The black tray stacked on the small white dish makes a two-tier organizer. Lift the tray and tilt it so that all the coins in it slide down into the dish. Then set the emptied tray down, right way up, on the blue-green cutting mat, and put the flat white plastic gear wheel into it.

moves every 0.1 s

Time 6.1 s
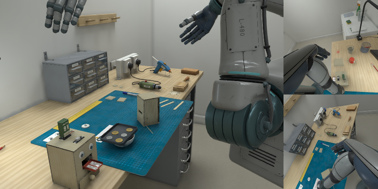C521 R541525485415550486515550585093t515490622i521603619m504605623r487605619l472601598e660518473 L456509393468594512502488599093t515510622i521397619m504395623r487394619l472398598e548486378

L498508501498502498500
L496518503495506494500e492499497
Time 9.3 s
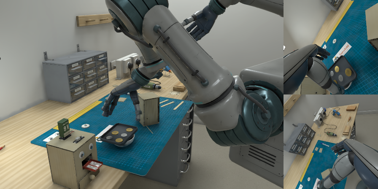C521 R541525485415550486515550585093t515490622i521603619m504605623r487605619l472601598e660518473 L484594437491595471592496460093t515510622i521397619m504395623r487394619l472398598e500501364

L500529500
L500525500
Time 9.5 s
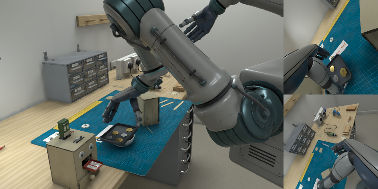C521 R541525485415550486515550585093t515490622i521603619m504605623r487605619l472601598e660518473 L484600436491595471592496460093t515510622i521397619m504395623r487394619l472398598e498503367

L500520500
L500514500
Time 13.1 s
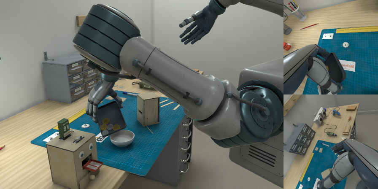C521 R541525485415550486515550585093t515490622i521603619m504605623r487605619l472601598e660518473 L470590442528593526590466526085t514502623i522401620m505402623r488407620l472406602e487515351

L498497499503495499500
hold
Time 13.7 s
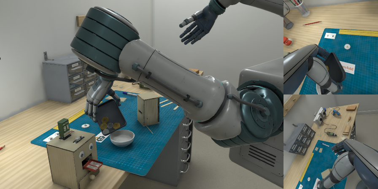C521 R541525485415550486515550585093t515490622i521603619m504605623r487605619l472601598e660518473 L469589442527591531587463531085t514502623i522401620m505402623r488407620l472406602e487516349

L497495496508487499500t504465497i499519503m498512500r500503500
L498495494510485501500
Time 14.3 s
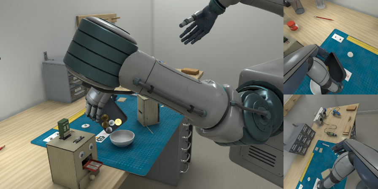C521 R541525485415550486515550585093t515490622i521603619m504605623r487605619l472601598e660518473 L467585439509582557575457550085t516501623i521400620m503402623r487407620l472406602e486519339

L504496492508484506500m500512500r501503500
L505497492508484507500
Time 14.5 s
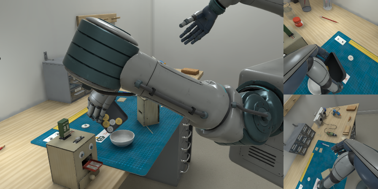C521 R541525485415550486515550585093t515490622i521603619m504605623r487605619l472601598e660518473 L468584438497578563570457556085t516501623i521400620m503402623r488407620l472406602e487519337

L506498493507484508500
L507499493506484508500t500466497r500499500
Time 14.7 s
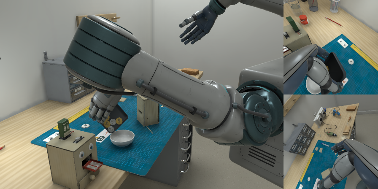C521 R541525485415550486515550585093t515490622i521603619m504605623r487605619l472601598e660518473 L468583436488575565567457561085t516501622i521400620m504402623r488408620l472406602e488518337

L508499493506484508500r500497500
L508499493505484508500
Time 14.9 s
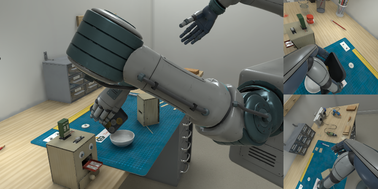C521 R541525485415550486515550585093t515490622i521603619m504605623r487605619l472601598e660518473 L469583435473569567561459568085t515501622i521400620m504402623r487407619l472406602e488516339

L508500493505484509500r501502500
L508501494505484509500r501504500
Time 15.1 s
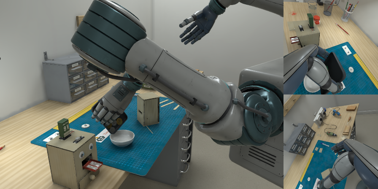C521 R541525485415550486515550585093t515490622i521603619m504605623r487605619l472601598e660518473 L471583433460565565555460573085t515501622i521400620m504402623r487406620l472406602e490513343

L508500494505484509500
L509501494504484509500r500499500
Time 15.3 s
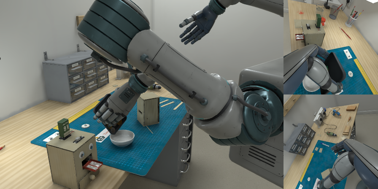C521 R541525485415550486515550585093t515490622i521603619m504605623r487605619l472601598e659518473 L472582431448559562549461578085t515501622i521400620m504402623r488408619l472406602e491510348

L509501494505484509500r500497500
L509501495505484509500
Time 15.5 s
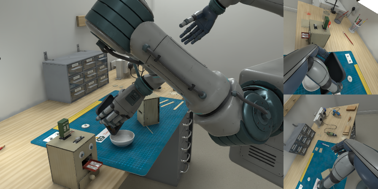C521 R541525485415550486515550585093t515490622i521603619m504605623r487605619l472601598e659518473 L474582430437553557542461582085t515501622i521400620m504402623r487406619l472406602e493507354

L509502495505485509500r500502500
L510503496504485509500r501505501
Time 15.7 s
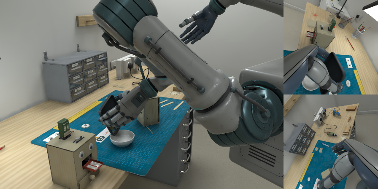C521 R541525485415550486515550585093t515490622i521603619m504605623r487605619l472601598e659518473 L475583429427546551535461585085t514501622i521400620m504402623r487406619l472406602e495506361

L510502497504485510500
L510502498504489510500r501500500
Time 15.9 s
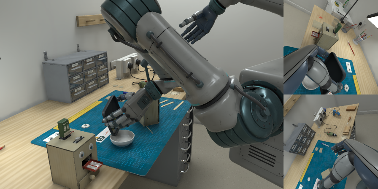C521 R541525485415550486515550585093t515490622i521603619m504605623r487605619l472601598e659518473 L477583428419538544529461587085t514501622i521400620m504402623r488408620l472406602e498505369

L510502498503493510500i500520503r500501500
L509502498503497510500
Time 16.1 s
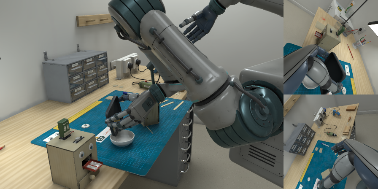C521 R541525485415550486515550585093t515490622i521603619m504605623r487605619l472601598e659518473 L479583427414531540527461588085t514501622i521401620m504402623r488407620l472406602e500504375

L508502498503499510500
L508502497503500510500
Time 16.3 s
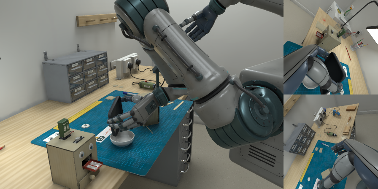C521 R541525485415550486515550585093t515490622i521603619m504605623r487605619l472601598e659518473 L481583427411523540529461587085t514502622i521401620m504402623r487407620l472406602e502504379

L508503497503500510500
L508503498503500510500
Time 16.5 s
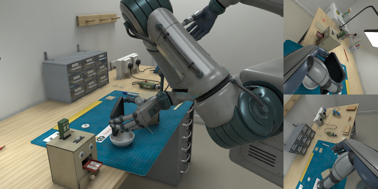C521 R541525485415550486515550585093t515490622i521603619m504605623r487605619l472601598e660518473 L483583426410515541532461586085t514502622i521401620m504402623r487407620l472406602e505505384

L508503498503499510500
L507504498502499510500
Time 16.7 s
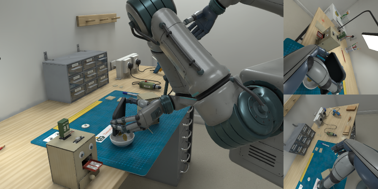C521 R541525485415550486515550585093t515490622i521603619m504605623r487605619l472601598e660518473 L485584426409507541535462585085t514502622i521401620m504402623r487407620l472406602e508505388

L507504498502500510500
L506503499503500508500
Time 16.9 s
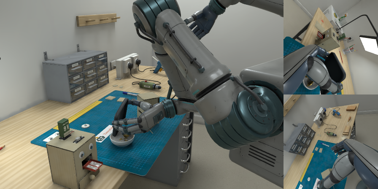C521 R541525485415550486515550585093t515490622i521603619m504605623r487605619l472601598e659518473 L486584425409499541538463585085t514502622i521401620m504402623r487407620l472406602e511507393

L505503499502500507500
L503502499501500504500
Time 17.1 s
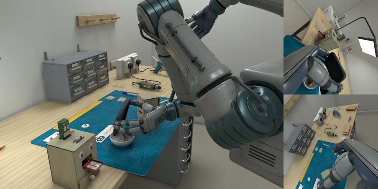C521 R541525485415550486515550585093t515490622i521603619m504605623r487605619l472601598e660518473 L487585425409494541540464584085t514502622i521401620m504402623r487407620l472406602e513508397

hold
hold
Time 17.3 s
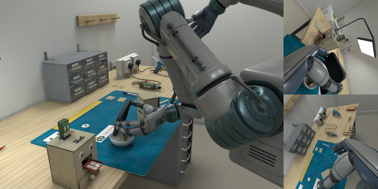C521 R541525485415550486515550585093t515490622i521603619m504605623r487605619l472601598e660518473 L488585425409493541541464584085t514502622i521401620m504402623r487407620l472406602e514508397

hold
hold
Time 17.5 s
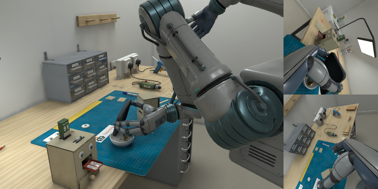C521 R541525485415550486515550585093t515490622i521603619m504605623r487605619l472601598e660518473 L487585425409493541541464584085t514502622i521401620m504402623r487407620l472406602e513508397

L499497500496502499500t503466497i500519503r500501500
L498494501491505498500
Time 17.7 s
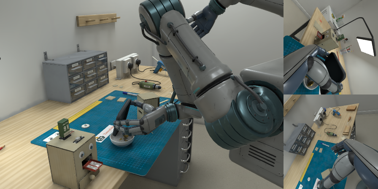C521 R541525485415550486515550585093t515490622i521603619m504605623r487605619l472601598e660518473 L487584425410495543542467585085t515502622i521401620m504402623r487407620l472406602e514508397

L497491503488507497500
L496490506486509497500r500499500
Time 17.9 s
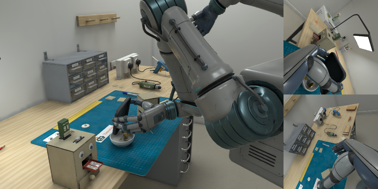C521 R541525485415550486515550585093t515490622i521603619m504605623r487605619l472601598e660518473 L487582426412502548546474585085t515501622i521401620m504402623r487407619l472406602e514505394

L494491509484510496500
L493492511484510496500
